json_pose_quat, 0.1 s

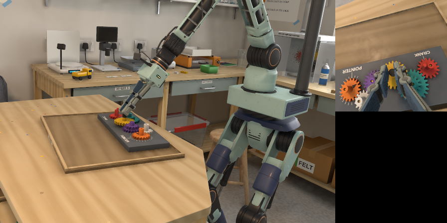R 605 -165 91, 58 -17 -80, -27 -96 1, 14. Camera 1342 765 441, -68 -67 -28, -72 69 8
{"arm": {"position": [0.605, -0.165, 0.091], "rotation": [0.047, 0.938, -0.131, 0.317], "gripper": 0.014}}

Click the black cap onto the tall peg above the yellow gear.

{"arm": {"position": [0.606, -0.165, 0.089], "rotation": [0.045, 0.940, -0.131, 0.312], "gripper": 0.000}}
